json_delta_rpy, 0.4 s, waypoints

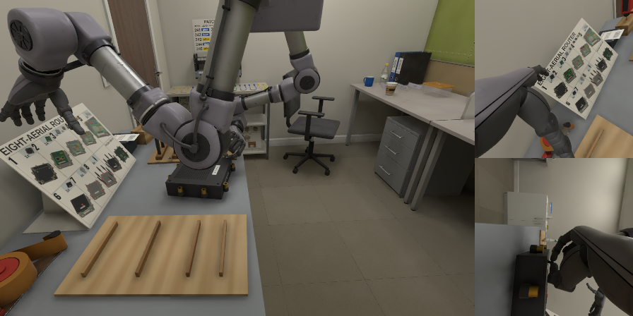R 189 -93 929, 46 74 -49, -73 63 28, 0, tips 15 37 108, 22 54 109, 5 44 66, -12 41 60, -27 38 53. L 470 279 1171, 0 0 -100, -96 26 0, 96, tips 15 37 107, 29 -132 104, 5 -133 105, -19 -133 101, -45 -125 82. Base. Camera -40 703 1366, 20 -86 -47, -98 -21 -3

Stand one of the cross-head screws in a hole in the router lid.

{"right": {"position": {"x": -2.4, "y": -3.7, "z": -2.1}, "thumb": {"thumb_x": 0.8, "thumb_y": 3.5, "thumb_z": -1.5}, "index": {"index_x": 0.0, "index_y": -2.8, "index_z": -1.3}, "middle": {"middle_x": 0.0, "middle_y": 0.0, "middle_z": -0.1}, "ring": {"ring_x": 0.2, "ring_y": -0.2, "ring_z": 0.4}, "little": {"little_x": 0.2, "little_y": 0.1, "little_z": -0.1}}, "left": {"position": {"x": 0.0, "y": 0.1, "z": 0.1}, "thumb": {"thumb_x": 0.1, "thumb_y": 0.1, "thumb_z": 0.0}, "index": {"index_x": 0.5, "index_y": 0.0, "index_z": -0.5}, "middle": {"middle_x": 0.0, "middle_y": -0.4, "middle_z": -0.4}, "ring": {"ring_x": -0.1, "ring_y": -0.5, "ring_z": -0.1}, "little": {"little_x": -0.3, "little_y": -0.1, "little_z": 0.0}}, "base": {"forward": 0.0, "left": 0.1, "turn_left": 0.0}}
